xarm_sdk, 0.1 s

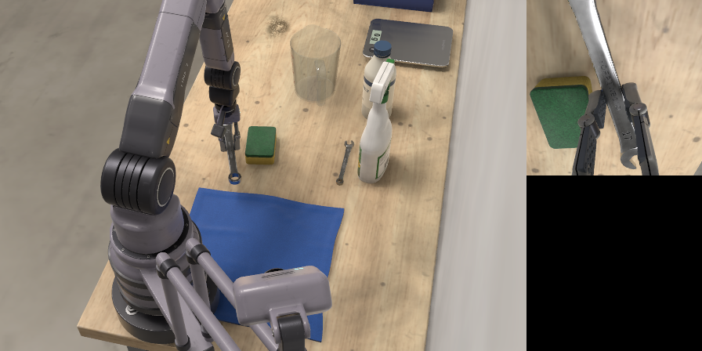R 279 243 71, 0 0 -100, -92 40 0, 17. Camera -201 -803 1213, 32 60 -74, 86 -51 -4
arm.set_servo_cartesian([278.9, 243.5, 70.7, 180.0, 0.2, -113.6])
arm.set_gripper_position(158)

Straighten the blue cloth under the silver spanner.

arm.set_servo_cartesian([273.8, 192.5, 77.2, 180.0, -0.1, -117.9])
arm.set_gripper_position(0)
